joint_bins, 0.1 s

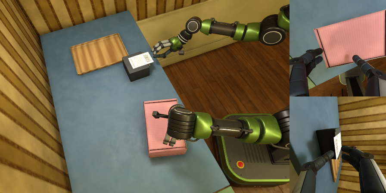R joints 20 12 75 29 -60 -51, 699 -294 88, 90 38 -20, 19 8 98, 18, tips 0 -18 146, 12 17 147, -12 17 147. L joints 0 30 75 40 -105 84, 651 154 138, 12 0 -99, -23 -97 -3, 75, tips 0 47 146, 12 -45 146, -12 -46 146. Torso joints 639. Base. Camera 726 470 921, 3 -52 -86, -100 -1 -3

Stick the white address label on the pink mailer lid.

126 131 121 130 133 126 37 128 128 128 128 128 128 128 128 128 128 128 128 128 128 128 153 128 128 128 128 128 128 128 128 128 128 128 128 128
